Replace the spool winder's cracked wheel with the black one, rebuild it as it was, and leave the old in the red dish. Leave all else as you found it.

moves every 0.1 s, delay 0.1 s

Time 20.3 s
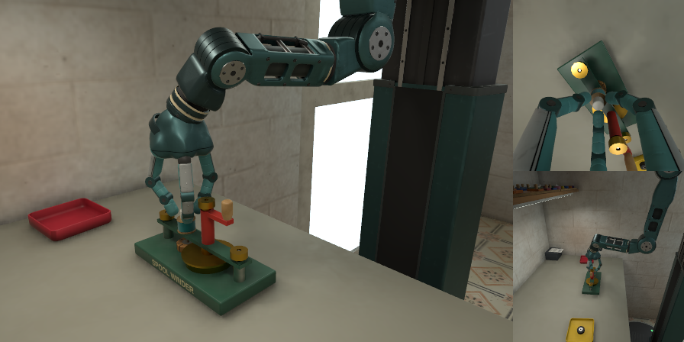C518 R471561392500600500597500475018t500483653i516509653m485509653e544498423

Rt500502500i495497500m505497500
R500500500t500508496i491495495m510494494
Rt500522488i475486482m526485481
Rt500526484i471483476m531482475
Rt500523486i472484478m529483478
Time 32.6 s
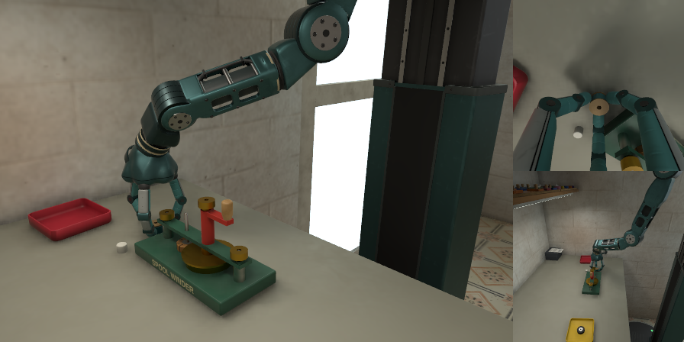C518 R451581417500600500584500446030t500477652i521512652m480511652e524495421

Ri503502500m496502500
Rt500497500
R500498500t500498500i502501500m498501500
R500490500
R501480500
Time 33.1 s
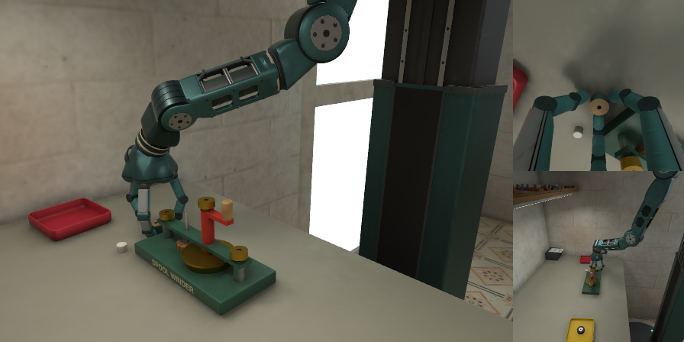C518 R451579417500600500584500446038t500473652i524514652m477513652e525495421

R501466499
R503457496500501500500t500502500i498499500m501499500
R511453486500503500500i497498499m503498499
R523455475500506499500t500501500i499499500m501500500
R531460463500509499500t500502499i497498499m502499499
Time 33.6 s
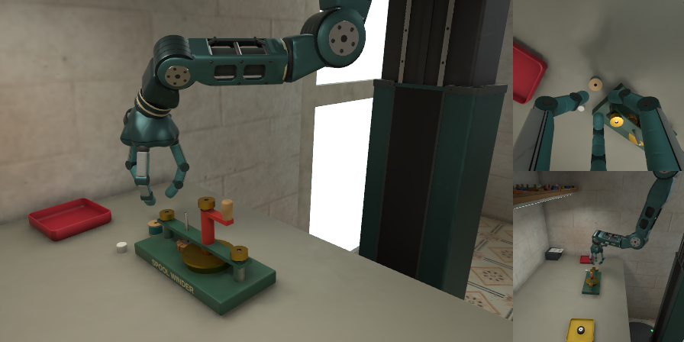C518 R457556410499600500581501442034t500474652i522513652m478513652e534497421

R536466457500511499500t500505499i494496498m506497498
R538469455500512499500t500501500i499500500m501500500
R538471456500512499500t500503499i496498499m504498499
R536477458500512499500t500497501i504502502m497502502
R532486462500511499500
